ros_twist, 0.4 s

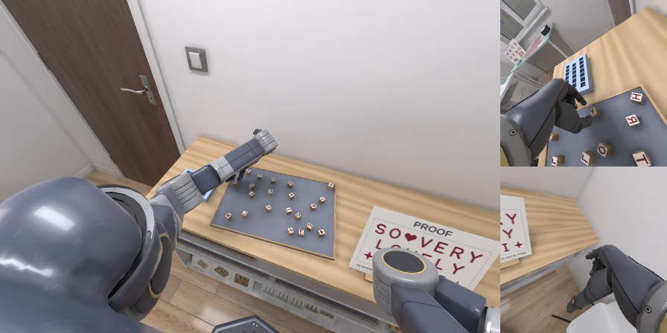R 334 -444 256, 0 0 -100, 68 -73 0, 72, tips 15 -12 123, 15 106 124, 6 44 75, -10 40 66, -22 39 60. L 513 379 63, 0 0 -100, 45 -89 0, 14, tips 15 -27 124, 15 -66 126, 6 -44 75, -10 -41 66, -22 -39 60. Base. Head 32 47. Camera 102 43 701, 57 36 -73, 53 -85 0

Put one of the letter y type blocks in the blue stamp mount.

right_twist: {linear: {x: 0.000, y: 0.000, z: 0.000}, angular: {x: 0.00, y: 0.00, z: 0.00}}
right_gripper: {position: 0.072}
right_thumb: {thumb_x: 0.000, thumb_y: 0.000, thumb_z: 0.000}
right_index: {index_x: 0.000, index_y: 0.000, index_z: 0.000}
right_middle: {middle_x: 0.000, middle_y: 0.000, middle_z: 0.000}
right_ring: {ring_x: 0.000, ring_y: 0.000, ring_z: 0.000}
right_little: {little_x: 0.000, little_y: 0.000, little_z: 0.000}
left_twist: {linear: {x: 0.001, y: 0.003, z: -0.001}, angular: {x: 0.00, y: 0.00, z: 0.00}}
left_gripper: {position: 0.014}
left_thumb: {thumb_x: 0.000, thumb_y: 0.000, thumb_z: 0.000}
left_index: {index_x: 0.000, index_y: 0.000, index_z: 0.000}
left_middle: {middle_x: 0.000, middle_y: 0.000, middle_z: 0.000}
left_ring: {ring_x: 0.000, ring_y: 0.000, ring_z: 0.000}
left_little: {little_x: 0.000, little_y: 0.000, little_z: 0.000}
cmd_vel: {linear: {x: 0.000, y: 0.000}, angular: {z: 0.000}}
head: {pan: 0.00, tilt: 0.00}
